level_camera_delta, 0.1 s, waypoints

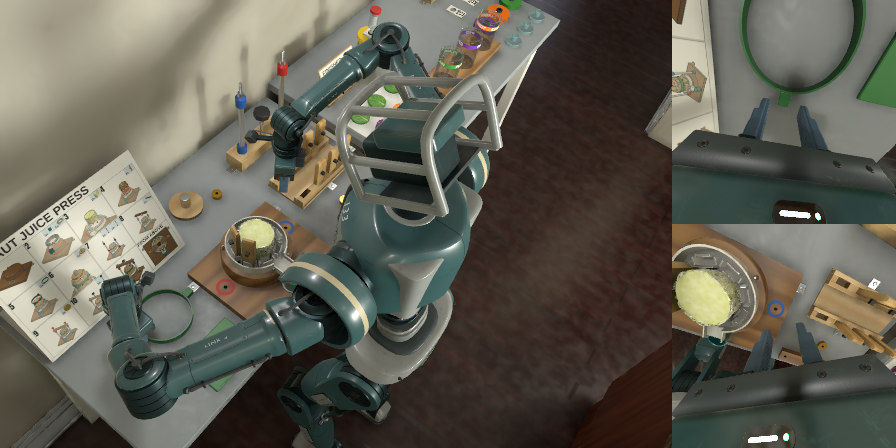R 2 1199 941, 0 100 0, 2 0 100, 34. L -318 1345 581, -1 100 1, 80 1 -60, 39. Base. Camera 1395, 9 82 56, 99 -11 0

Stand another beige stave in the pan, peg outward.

R550520570501441499500 L500500500500500500499 B500500500
